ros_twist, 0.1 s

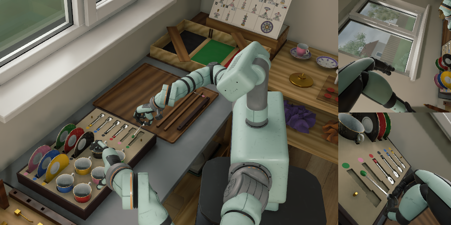R 459 -274 92, 0 0 -100, 96 -28 0, 4, tips 15 26 91, 15 48 92, 6 38 53. L 471 310 451, 58 -26 -77, -30 81 -50, 81, tips 13 10 103, 18 -89 104, 3 -90 105. Camera 241 1026 1259, 7 -77 -64, -99 -15 7

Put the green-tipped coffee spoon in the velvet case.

right_twist: {linear: {x: 0.013, y: 0.031, z: -0.067}, angular: {x: 0.00, y: -0.02, z: -0.14}}
right_gripper: {position: 0.000}
right_thumb: {thumb_x: 0.000, thumb_y: 0.000, thumb_z: 0.000}
right_index: {index_x: 0.000, index_y: 0.000, index_z: 0.000}
right_middle: {middle_x: 0.000, middle_y: 0.000, middle_z: 0.000}
left_twist: {linear: {x: 0.000, y: 0.000, z: 0.000}, angular: {x: 0.00, y: 0.00, z: 0.00}}
left_gripper: {position: 0.081}
left_thumb: {thumb_x: 0.000, thumb_y: 0.000, thumb_z: 0.000}
left_index: {index_x: 0.000, index_y: 0.000, index_z: 0.000}
left_middle: {middle_x: 0.000, middle_y: 0.000, middle_z: 0.000}
